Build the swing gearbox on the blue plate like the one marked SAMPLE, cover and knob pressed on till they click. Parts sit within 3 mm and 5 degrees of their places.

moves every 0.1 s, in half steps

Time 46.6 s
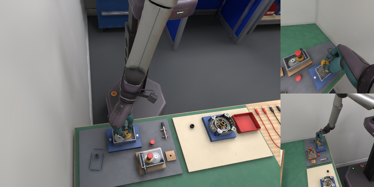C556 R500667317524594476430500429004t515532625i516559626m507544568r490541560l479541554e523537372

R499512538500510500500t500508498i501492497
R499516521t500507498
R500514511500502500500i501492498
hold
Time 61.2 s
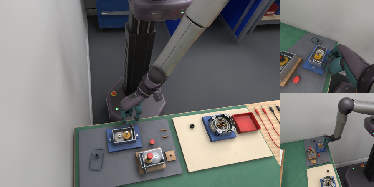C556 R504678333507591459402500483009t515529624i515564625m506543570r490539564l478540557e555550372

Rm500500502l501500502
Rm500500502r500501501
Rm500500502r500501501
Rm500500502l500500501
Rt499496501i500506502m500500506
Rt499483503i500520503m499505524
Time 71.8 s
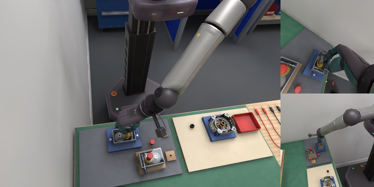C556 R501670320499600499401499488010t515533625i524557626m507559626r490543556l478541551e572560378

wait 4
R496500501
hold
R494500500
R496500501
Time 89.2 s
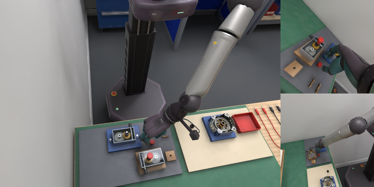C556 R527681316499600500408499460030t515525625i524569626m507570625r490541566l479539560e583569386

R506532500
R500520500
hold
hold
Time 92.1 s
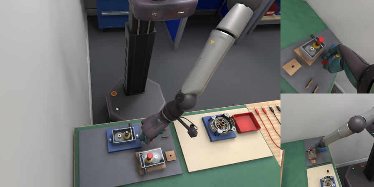C556 R524679316500600500412500452013t514532625i524561626m506560625r490542557l478541552e582566385

R421422517497458500500i498490497r500501499l500501499
R414430518497454500500t503516495m500494498
R412442517497452500500
R412454517497454500500
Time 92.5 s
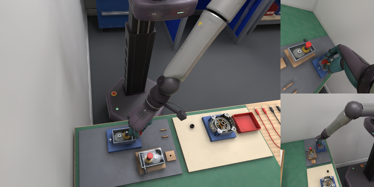C556 R511668319500600498426499433013t514532625i524561626m506560625r490543556l478542551e570550380

R422468516499458501500
R435480514499466501500
R455494511500476500500
R472504506499486499500
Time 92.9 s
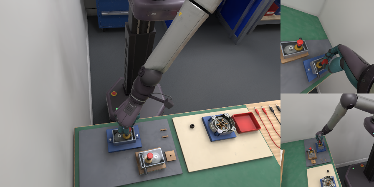C556 R502666320499600498439498420013t514532625i524561626m506560625r490543556l478542551e555541376

R484510504
R493510501
hold
R499504501
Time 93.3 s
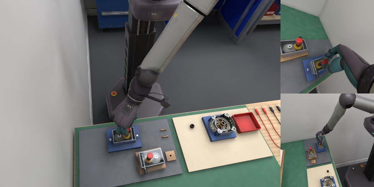C556 R500667320500600497441498419013t514532625i524561626m506560625r490543556l478542551e552542374

hold
hold
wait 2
R500502503
R499504504
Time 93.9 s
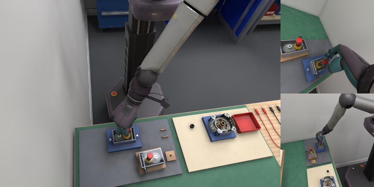C556 R501668320500600497441498419013t514532625i524561626m506560625r490543556l478542551e552542374

R499506504
R499506504
R499506501
R499506501
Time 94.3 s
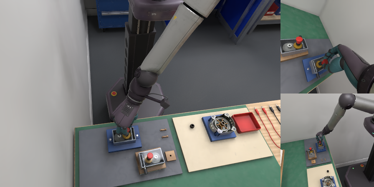C556 R500669321500600497441498419013t514532625i524561626m506560625r490543556l478542551e552543374

R499506501
R499506501i498489496
R499506501
R499506501
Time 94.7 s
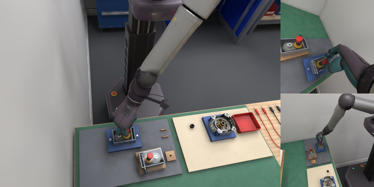C556 R500670321500600497441498419013t514532625i525560626m506560625r490543556l478542551e552544373

R500508503499498501500
R500508503
hold
R499504501
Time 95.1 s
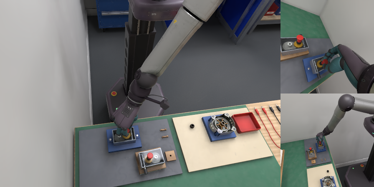C556 R501671321499600497441497419013t514532625i525560626m506560625r490543556l478542551e553546373

hold
R499500501
hold
hold
R499502501t504524491i496485495m499490496
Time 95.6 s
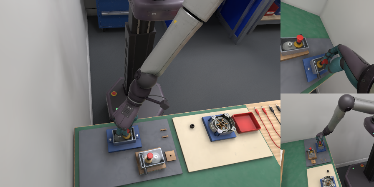C556 R500671321499600497441497419013t514532625i525560626m506560625r490543556l478542551e553546373

R499506501t505532486i496482492m499487493
R499510501i496481492m499487493
R499512501t505532486i496480492m500487493
R500516503
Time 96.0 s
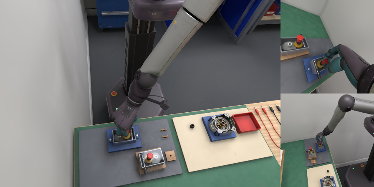C556 R501671320499600497441497419012t514533625i524560626m506559624r490543556l478542551e553546373

R500520503
R499522504
R499524504
R497500503i497482493
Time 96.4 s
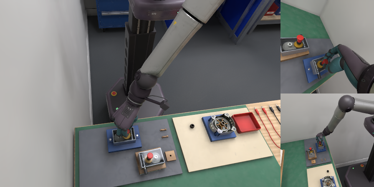C556 R501672320499600496441496419012t514533625i524560626m507559624r490543556l478542551e553547373

hold
hold
R499500501500500500500
hold
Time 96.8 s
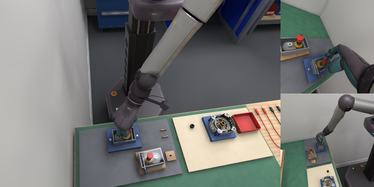C556 R501672320500600497441497419012t514533625i524560626m507559624r490543556l478542551e553546373

hold
R499496504
R499492504
R497490503
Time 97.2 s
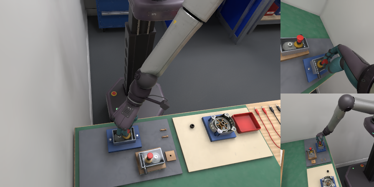C556 R501671321500600497441497419012t514533625i524560626m507559624r490543556l478542551e553546373

Rt503525490i497485495m498490496
R499494501t503524491i497486495
Rt504527489i497484494m499489495
Rt505529488i497482493m500487494
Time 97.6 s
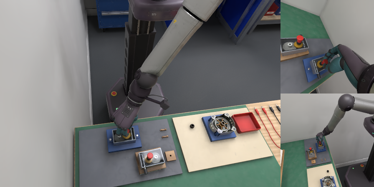C556 R501671321500600497441497419012t514533624i524561626m506560625r490543556l478542551e553546373

Rt505532486i496481492m500486493
Rt503525491i497486495m499489495
R499494501t501509498i498495499m500497499
Rt500499500i501501500m500501500
R499492501t500497500i500504500m500504500
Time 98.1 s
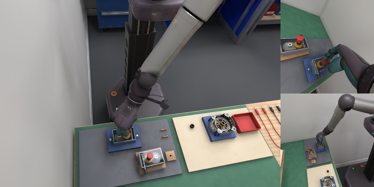C556 R501671320499600497441497419014t514532625i524561627m506560625r490543556l478542551e553545373

R499492501t500496499i500505499m500505499
R500486503t501491499i500510499m500510500r500500503l500500503
R500476506t501494499i499506499m500506500r500499504l500499503
R501456518t501496500r500498507l501498506
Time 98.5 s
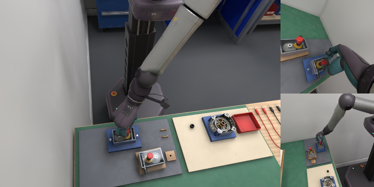C556 R501669320499600497441497419027t514526624i525568626m506567625r490542557l478541552e553544374

R504438535t501500500r500499504
R510428561i500499500m501500500r500501503l500500503
R516428581r500500502l500500502
R517434585l500500502
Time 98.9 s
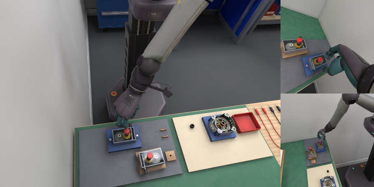C556 R502659328499600496441497419029t515525624i524569625m506569625r490542563l478540557e554533379

R514442576
R508450554501500499500r500500502
R504458533r500500502
R500468514r500499501
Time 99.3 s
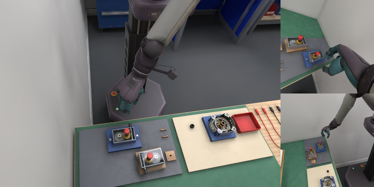C556 R504651337500600497441497419029t515525624i524569625m507569625r490541565l478540559e556524387

R500478506r500499501
hold
hold
hold
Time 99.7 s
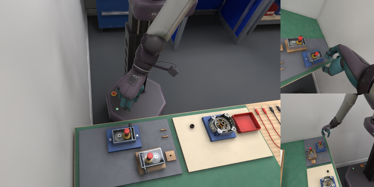C556 R504648338500600497441497419029t515525624i524569625m507569625r490540566l478540559e555522388

hold
hold
hold
hold
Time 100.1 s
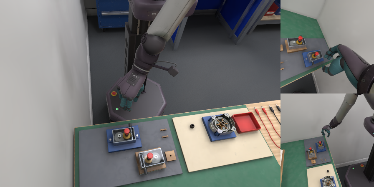C556 R504648338500600497441498419029t515525624i524569625m507569625r490540566l478540559e555521389

hold
hold
hold
hold
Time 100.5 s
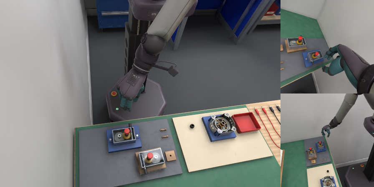C556 R504648338500600497441498419029t515525624i524569625m507569625r490540566l478540559e555521389

done
